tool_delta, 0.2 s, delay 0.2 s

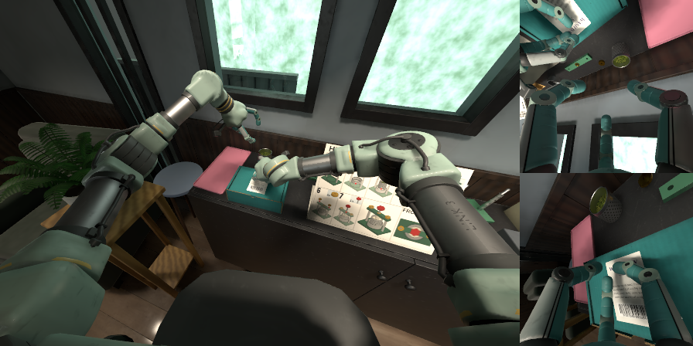R 3 491 539, -23 64 73, 20 77 -61, 18, tips 0 -15 146, 14 11 147, -14 10 147. L -37 349 609, 46 81 36, -85 29 43, 70, tips 0 43 146, 37 -21 147, -37 -22 146. Base. Head 6 43. Camera 610, 0 69 73, 100 0 0

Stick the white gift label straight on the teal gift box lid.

R505498484500500500505t500493500i504500499m495502500 L500501501t500500500i500500500m500500500 B500500500
